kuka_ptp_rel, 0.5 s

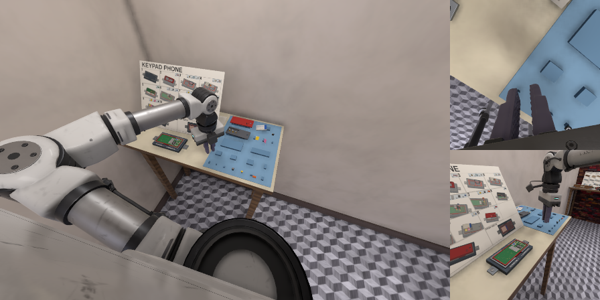R joints -88 106 90 120 76 82 -77, 613 187 60, 1 1 -100, 71 -70 0, 14. Torso joints 567. Camera 244 21 531, 62 17 -77, 27 -96 0

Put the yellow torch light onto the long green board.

PTP_REL {A1 4.50, A2 1.28, A3 -1.84, A4 8.47, A5 -0.50, A6 -1.11, A7 -32.59}
